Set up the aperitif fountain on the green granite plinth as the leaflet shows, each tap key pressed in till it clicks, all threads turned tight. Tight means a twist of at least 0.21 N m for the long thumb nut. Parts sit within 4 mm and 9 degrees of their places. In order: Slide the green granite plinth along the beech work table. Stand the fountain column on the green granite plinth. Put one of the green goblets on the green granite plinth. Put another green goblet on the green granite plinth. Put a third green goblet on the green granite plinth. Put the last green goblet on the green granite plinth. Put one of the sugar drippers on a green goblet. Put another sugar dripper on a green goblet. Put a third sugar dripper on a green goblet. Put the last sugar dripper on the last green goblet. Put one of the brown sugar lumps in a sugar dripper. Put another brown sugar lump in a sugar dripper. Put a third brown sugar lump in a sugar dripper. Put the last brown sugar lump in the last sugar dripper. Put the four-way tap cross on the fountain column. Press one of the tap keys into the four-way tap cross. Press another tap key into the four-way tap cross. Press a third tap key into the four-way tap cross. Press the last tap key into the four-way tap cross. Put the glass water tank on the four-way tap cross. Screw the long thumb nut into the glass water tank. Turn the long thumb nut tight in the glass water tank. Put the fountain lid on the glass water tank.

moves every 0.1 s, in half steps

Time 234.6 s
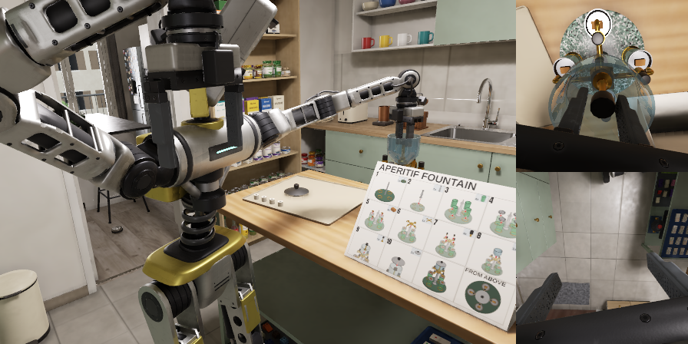C517 R485526359500600500558500581110e419501355 L625570544500600500532500405036e557536554

L500500500500392500500
L500500500500392500500
L500500500500392500500
L500500500500392500500e498494500
L500500500500392500500
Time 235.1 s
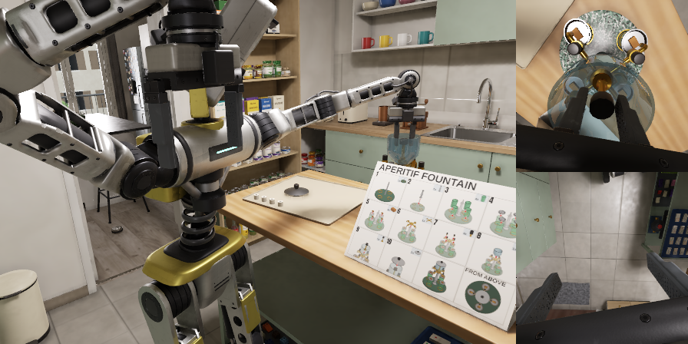C517 R485526359500600500558500581110e419502355 L625570544500600500599500489036e557536554

L500498500500392500500
L500502500500392502500
L500502500500392500500
L500500500500392500500
L500500500500400500500
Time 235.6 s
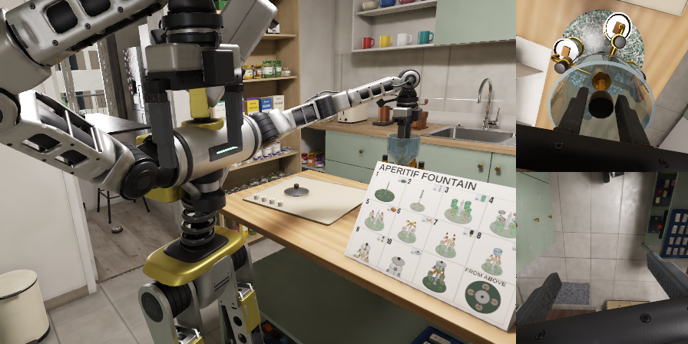C517 R485526359500600500558500581110e420502355 L625570544500600500562500579036e557536554

L500500500500438500500
L500500500500478500485
hold
L500500502
hold
hold
L500500502500500500490
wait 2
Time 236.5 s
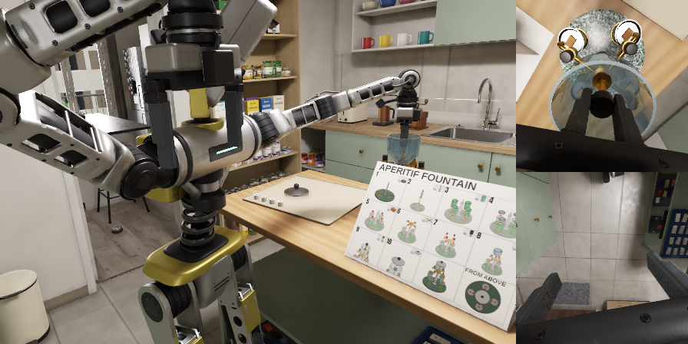C517 R485526359500600500558500581110e420502355 L625570544500600500546500589027e557537554

L500500502500546500500
L500500502500592500500
L500500502500608500500e496494502
L500500502500610500500
L500500502500610500500
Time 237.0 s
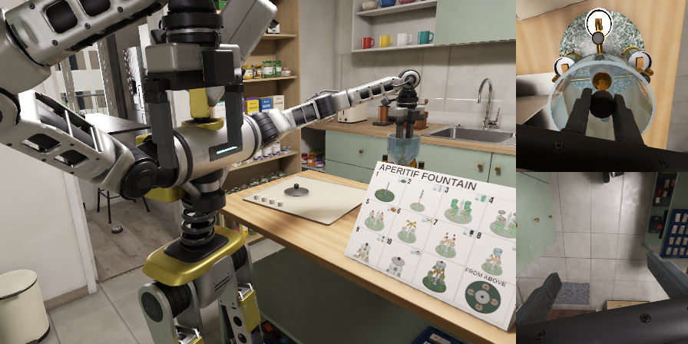C517 R485526359500600500558500581110e420502355 L625570544500600500594500534027e557536554

L500500502500608500500
L500500502500608500500
L500500502500610500500
L500500502500610500500
L500500502500608500500
